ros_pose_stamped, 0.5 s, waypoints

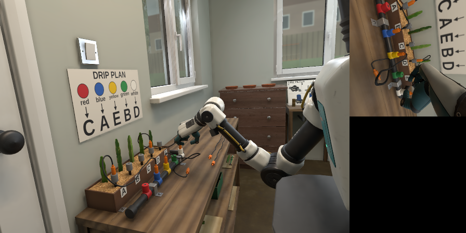R 566 -348 116, 29 -49 -82, 85 52 0, 14, tips 17 27 106, 17 67 108, 6 44 75, -10 40 66, -21 39 59. Base. Camera 176 447 409, 48 -86 -18, -88 -47 -8
pose: {position: {x: 0.5656, y: -0.3476, z: 0.1164}, orientation: {x: 0.468, y: 0.833, z: -0.147, w: 0.258}}
gripper: {position: 0.0135}
thumb: {thumb_x: 0.0172, thumb_y: 0.0271, thumb_z: 0.1064}
index: {index_x: 0.0174, index_y: 0.0674, index_z: 0.1082}
middle: {middle_x: 0.0064, middle_y: 0.0438, middle_z: 0.0746}
ring: {ring_x: -0.0099, ring_y: 0.0400, ring_z: 0.0659}
little: {little_x: -0.0214, little_y: 0.0393, little_z: 0.0593}
base: {forward: 0.0000, left: 0.0000, turn_left: 0.000}

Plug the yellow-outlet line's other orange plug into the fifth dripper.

pose: {position: {x: 0.5600, y: -0.3720, z: 0.0326}, orientation: {x: 0.539, y: 0.786, z: -0.171, w: 0.248}}
gripper: {position: 0.0133}
thumb: {thumb_x: 0.0173, thumb_y: 0.0270, thumb_z: 0.1064}
index: {index_x: 0.0171, index_y: 0.0670, index_z: 0.1075}
middle: {middle_x: 0.0058, middle_y: 0.0441, middle_z: 0.0746}
ring: {ring_x: -0.0099, ring_y: 0.0400, ring_z: 0.0662}
little: {little_x: -0.0212, little_y: 0.0393, little_z: 0.0593}
base: {forward: 0.0000, left: -0.0001, turn_left: 0.000}
